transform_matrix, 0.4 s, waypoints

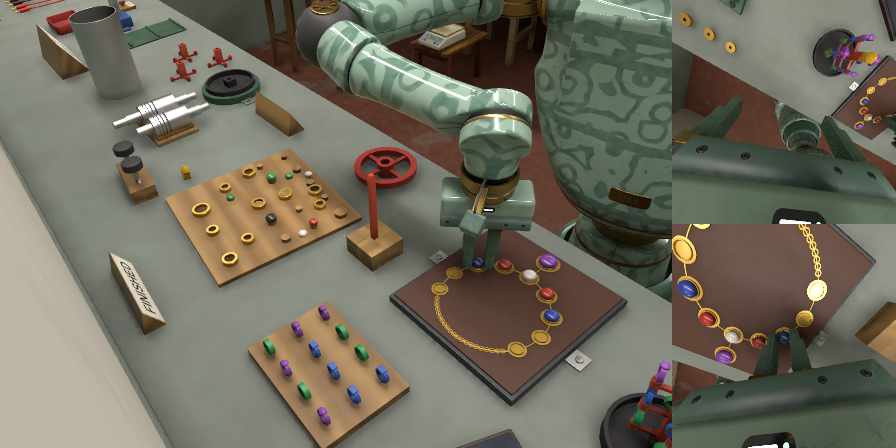R 414 -138 894, 0 -1 -100, 42 -91 1, 17. L 457 242 1087, 0 0 -100, 0 -100 0, 110. Base. Camera 944 49 1450, -58 -47 -66, -57 82 -8
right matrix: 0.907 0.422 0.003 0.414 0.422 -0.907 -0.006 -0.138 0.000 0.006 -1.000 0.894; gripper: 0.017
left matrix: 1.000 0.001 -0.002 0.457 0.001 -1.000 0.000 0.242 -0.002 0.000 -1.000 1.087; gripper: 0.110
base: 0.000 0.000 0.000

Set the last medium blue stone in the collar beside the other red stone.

right matrix: 0.907 0.422 0.003 0.414 0.422 -0.907 -0.006 -0.138 0.000 0.006 -1.000 0.892; gripper: 0.032
left matrix: 1.000 0.001 -0.001 0.457 0.001 -1.000 0.000 0.242 -0.001 0.000 -1.000 1.087
